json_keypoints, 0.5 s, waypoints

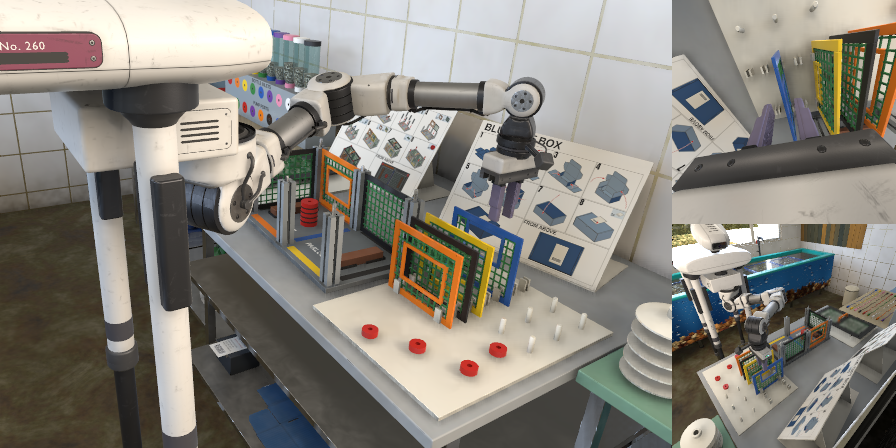R 777 -130 988, 0 1 -100, -100 -1 0, 29. Base. Camera -85 -803 1405, 53 75 -41, 83 -55 6
{"arm": {"points": [777.2, -130.5, 1107.9, 801.6, -129.7, 987.9, 752.6, -130.0, 987.9]}, "base": [0.0, 0.0, 0.000]}

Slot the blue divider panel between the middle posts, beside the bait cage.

{"arm": {"points": [776.6, -130.8, 1048.7, 801.3, -130.4, 928.7, 752.2, -130.8, 928.6]}}
